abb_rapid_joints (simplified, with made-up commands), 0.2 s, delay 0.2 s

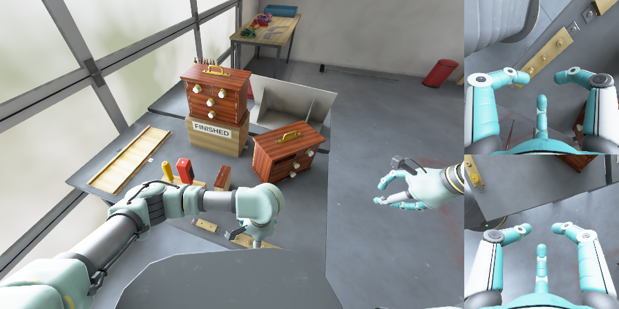R joints -48 75 50 125 111 -91 120, 343 -457 1043, 32 16 -93, 35 -94 -4, 40, tips 0 -28 146, 24 14 147, -24 14 147. L joints 55 0 -89 104 94 -121 14, 324 -102 877, 5 -2 -100, 62 78 1, 43, tips 0 30 132, 26 -14 132, -25 -15 132. Torso joints 473. Base. Head -4 47. Camera 104 -9 1508, 68 -5 -73, -7 -100 0
T_ROB_R: MoveAbsJ [-47.6,74.9,50.2,125.4,110.6,-90.8,120.1], v10, fine, tool0;
T_ROB_R: g_MoveTo 39.7;
T_ROB_R: Set_thumb [0.0,-27.6,146.5];
T_ROB_R: Set_index [24.3,13.8,147.0];
T_ROB_R: Set_middle [-24.2,14.2,146.7];
T_ROB_L: MoveAbsJ [54.7,-0.5,-89.0,103.6,94.0,-121.2,13.5], v10, fine, tool0;
T_ROB_L: g_MoveTo 43.2;
T_ROB_L: Set_thumb [0.0,29.9,132.4];
T_ROB_L: Set_index [25.9,-14.4,132.0];
T_ROB_L: Set_middle [-25.4,-14.5,132.3];
Set_torso [473.0];
Set_base [0.0,0.0,0.0];
Set_head [-4.0,47.0];

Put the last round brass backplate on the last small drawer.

T_ROB_R: MoveAbsJ [-48.4,75.4,52.9,125.2,114.5,-95.9,120.1], v60, fine, tool0;
T_ROB_R: g_MoveTo 39.5;
T_ROB_R: Set_index [24.3,13.9,147.2];
T_ROB_R: Set_middle [-24.7,13.9,146.5];
T_ROB_L: MoveAbsJ [47.5,-13.1,-91.1,85.0,86.4,-115.9,-8.0], v400, fine, tool0;
T_ROB_L: g_MoveTo 43.0;
T_ROB_L: Set_thumb [0.0,30.1,132.4];
T_ROB_L: Set_index [25.9,-14.5,131.9];
T_ROB_L: Set_middle [-25.5,-14.7,132.3];
Set_base [-0.1,0.0,0.0];
Set_head [-4.1,47.0];
